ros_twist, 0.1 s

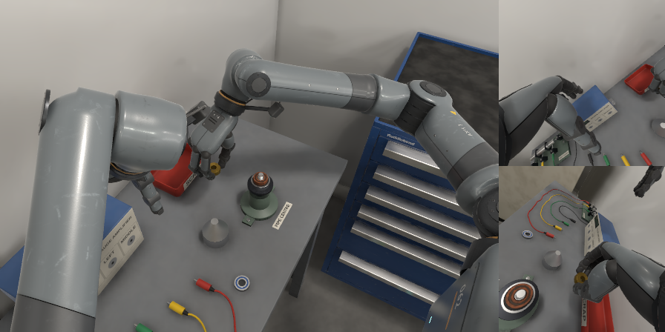R 605 -176 979, 0 0 -100, 24 97 0, 20, tips 16 29 123, 25 65 124, 6 67 125, -14 43 56. L 606 41 1149, 0 0 -100, -100 0 0, 96, tips 17 13 122, 29 -106 123, 6 -107 125, -18 -107 121. Base. Camera 264 246 1633, 33 -55 -77, -85 -53 1

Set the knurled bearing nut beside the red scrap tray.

right_twist: {linear: {x: 0.057, y: 0.025, z: -0.223}, angular: {x: -0.03, y: -0.01, z: 0.77}}
right_gripper: {position: 0.005}
right_thumb: {thumb_x: 0.000, thumb_y: 0.000, thumb_z: 0.000}
right_index: {index_x: 0.000, index_y: 0.000, index_z: 0.000}
right_middle: {middle_x: 0.000, middle_y: 0.000, middle_z: 0.000}
right_ring: {ring_x: 0.000, ring_y: 0.000, ring_z: 0.000}
left_twist: {linear: {x: 0.000, y: 0.000, z: 0.000}, angular: {x: 0.00, y: 0.00, z: 0.00}}
left_gripper: {position: 0.096}
left_thumb: {thumb_x: 0.000, thumb_y: 0.000, thumb_z: 0.000}
left_index: {index_x: 0.000, index_y: 0.000, index_z: 0.000}
left_middle: {middle_x: 0.000, middle_y: 0.000, middle_z: 0.000}
left_ring: {ring_x: 0.000, ring_y: 0.000, ring_z: 0.000}
cmd_vel: {linear: {x: 0.000, y: 0.000}, angular: {z: 0.00}}
